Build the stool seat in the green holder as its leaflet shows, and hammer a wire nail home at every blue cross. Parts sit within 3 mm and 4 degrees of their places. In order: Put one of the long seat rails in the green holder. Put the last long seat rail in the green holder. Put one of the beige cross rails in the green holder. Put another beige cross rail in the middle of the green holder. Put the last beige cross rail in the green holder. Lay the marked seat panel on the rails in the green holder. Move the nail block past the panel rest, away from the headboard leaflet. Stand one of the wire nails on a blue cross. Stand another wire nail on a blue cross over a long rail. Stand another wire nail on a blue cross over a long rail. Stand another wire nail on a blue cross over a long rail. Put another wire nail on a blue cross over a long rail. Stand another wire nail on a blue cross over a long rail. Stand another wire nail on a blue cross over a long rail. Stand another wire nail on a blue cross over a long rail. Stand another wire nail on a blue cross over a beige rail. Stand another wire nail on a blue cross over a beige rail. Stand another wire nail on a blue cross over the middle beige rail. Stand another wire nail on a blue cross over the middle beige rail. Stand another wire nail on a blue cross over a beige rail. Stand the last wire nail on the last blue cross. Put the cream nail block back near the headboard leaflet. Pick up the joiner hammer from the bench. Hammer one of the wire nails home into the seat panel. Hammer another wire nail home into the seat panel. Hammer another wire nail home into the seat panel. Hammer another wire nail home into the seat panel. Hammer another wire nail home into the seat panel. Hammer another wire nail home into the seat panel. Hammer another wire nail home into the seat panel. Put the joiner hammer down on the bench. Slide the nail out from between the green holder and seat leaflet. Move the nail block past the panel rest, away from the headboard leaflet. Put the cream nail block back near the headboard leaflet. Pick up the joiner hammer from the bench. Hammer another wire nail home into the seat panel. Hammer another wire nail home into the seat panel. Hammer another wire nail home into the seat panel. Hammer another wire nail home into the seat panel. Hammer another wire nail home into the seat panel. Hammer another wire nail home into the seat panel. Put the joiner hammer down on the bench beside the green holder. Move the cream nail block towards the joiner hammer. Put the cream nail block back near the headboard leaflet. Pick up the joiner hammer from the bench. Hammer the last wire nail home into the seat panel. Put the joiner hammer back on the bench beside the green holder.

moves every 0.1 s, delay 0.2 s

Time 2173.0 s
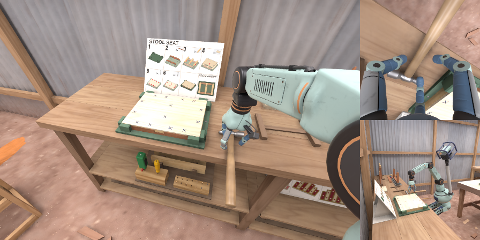C541 R547611352500600500403500523062t500461646i533520646m467520646e552526268 E514541

R500514499
R500511500
hold
hold
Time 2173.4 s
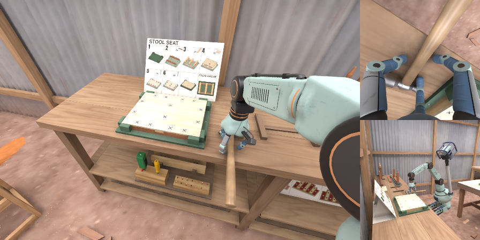C541 R547617352500600500403500523062t500461646i534519646m467519646e552527269 E514541

Rt500511500i491495500m509495500
Rt500509498i489494498m510494498
Rt500521493i473484489m527484489
Rt500531485i461478476m538478476
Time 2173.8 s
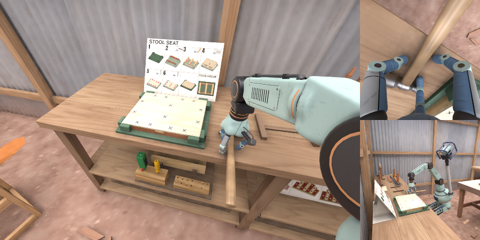C541 R547617352500600500403500523055t500466647i532518646m469518646e552527270 E514541

Rt500529486i467481478m533481478
Rt500522491i484488491m516487491
Rt500516495i499492501m500492502
Rt500519492i497491499m502491500
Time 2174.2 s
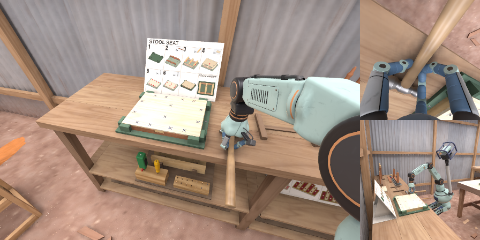C541 R547618352500600500403500523014t500476643i506508636m494509636e552527270 E514541

Rt500525487i489485491m510485491
Rt500521489i493487493m506487493
Rt500527487i488484490m511483491
Rt500528487i488483490
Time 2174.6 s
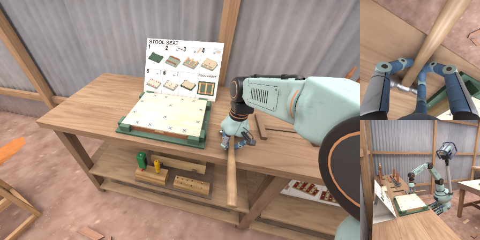C541 R547617352501600500403501523014t500476645i506509640m494509639e552527270 E514541

Rt500533482i483480485m516480485
Rt500534480i482479483m517479483
Ri482479482
Ri483479482
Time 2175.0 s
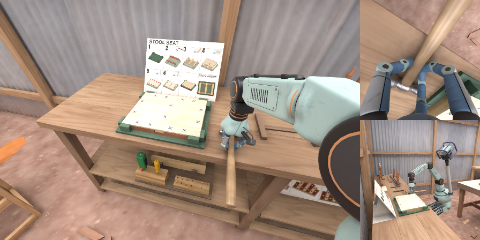C541 R547617352501600500403501523013t500477646i506508641m494509641e552527270 E514541

Rt500534479
Ri483478483m516478484
hold
R500500500
R500494501i484478483m515478484
R501490506
R502488513
R502489516t500535479i486478484m514478485
R502490515
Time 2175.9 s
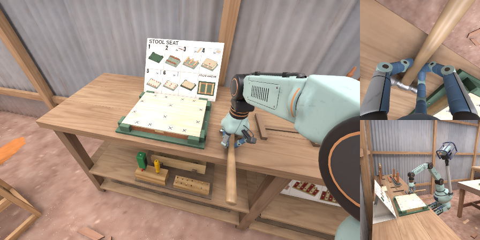C541 R547616352500600500403500523013t500476646i506508641m494508641e552527270 E514541

R502492511
Rt500536477i488478485m513479485
hold
hold
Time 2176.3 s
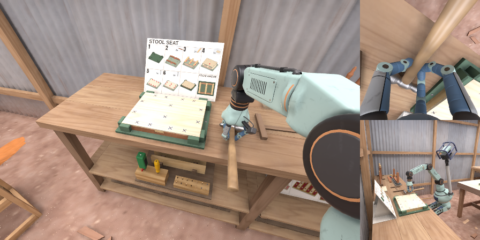C541 R548611359500600499403500523012t500476647i505507640m494507641e552531274 E514541

Ri489478486m512479486
hold
R500498500501500499500
Ri490478487m511478487
hold
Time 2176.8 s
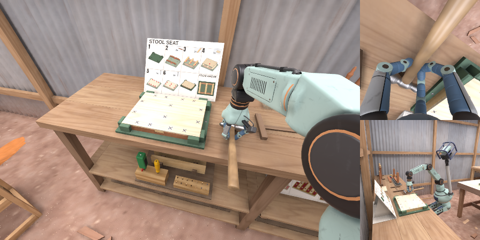C541 R548611359500600499403500523012t500475647i505507640m494507641e552531274 E514541

R500499500 B504500500
Ri491478488m510478487 B515500500
B530500500
Rt500537476i492477488 B544500500
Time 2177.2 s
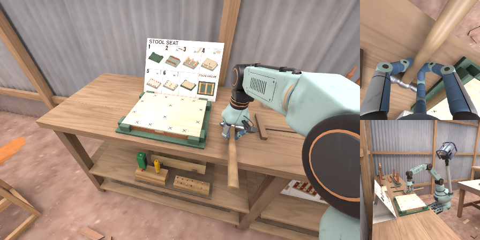C541 R548611359500600500403500523012t500475647i505507640m494507641e552531274 E514541

Rm509478488 B553500500
B556500500
Ri493477489m508477488 B553500499
B544500499
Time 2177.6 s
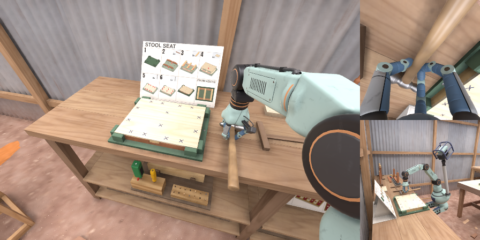C541 R548611359500600500403500523012t500475647i506506641m494507641e552531274 E514541

B531500500
B515500500
hold
hold
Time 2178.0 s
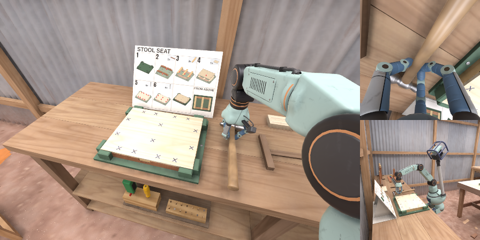C541 R548611359500600500403500523012t500475647i506506641m494507641e552531273 E514541

hold
hold
hold
hold
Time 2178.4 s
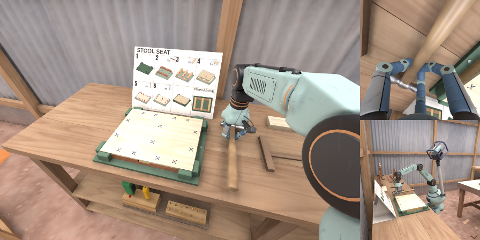C541 R548611359500600500403500523012t500475647i506506641m494506641e552531274 E514541

R501500510
R501501520500501500500t500538475i494478490m508477489
R501503523
R501504520
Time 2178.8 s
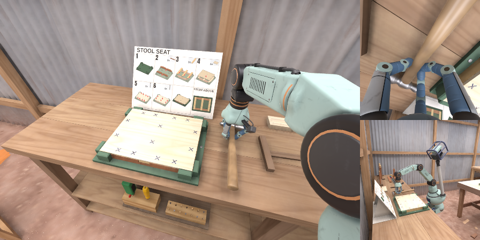C541 R548611361500600500403500523012t500475647i506506641m494506641e552533276 E514541

R501506513
R501508506
R500508501
R500508499
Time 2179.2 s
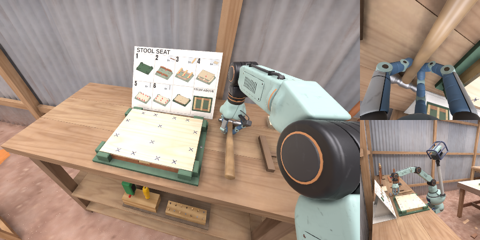C541 R548614369500600499403500524012t500475647i506506641m494507642e552541283 E514541

R500505500
hold
hold
hold
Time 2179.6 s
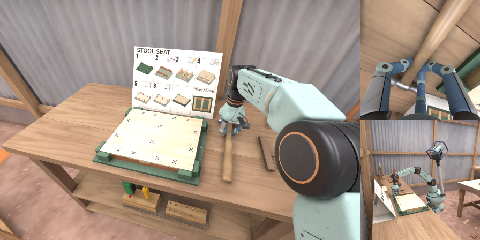C541 R548616370501600500403501524013t500475646i506507642m494507642e551542284 E514541

hold
R500499500500500500500
hold
hold
hold
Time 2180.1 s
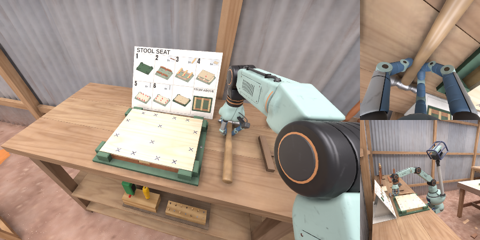C541 R548616370501600500403501524013t500475646i506507642m494507642e551542283 E514541

R500498500500500500500
hold
R500499500
hold
